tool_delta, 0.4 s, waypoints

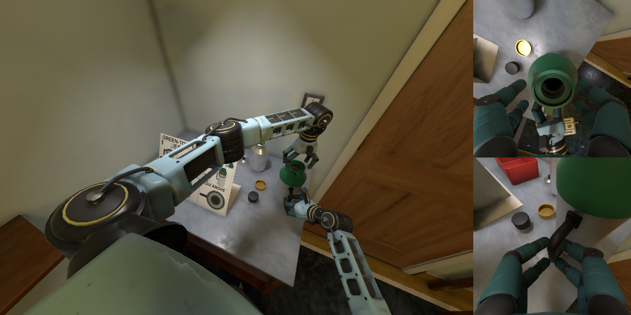R 226 621 344, -32 67 67, 90 0 43, 6, tips 19 -11 132, 19 11 131, -19 11 131, -19 -11 131. L 249 479 441, 0 100 0, 100 0 5, 76, tips 18 46 131, 19 -46 131, -19 -46 131, -19 46 131. Base. Head 40 45. Camera 734, 0 71 70, 100 0 0

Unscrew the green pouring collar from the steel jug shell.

R500500500500500500501t500499500i500500500m500500500r500500500 L500500522500500572489t500492500i500509500m500509500r500491500 B500500500 E500500
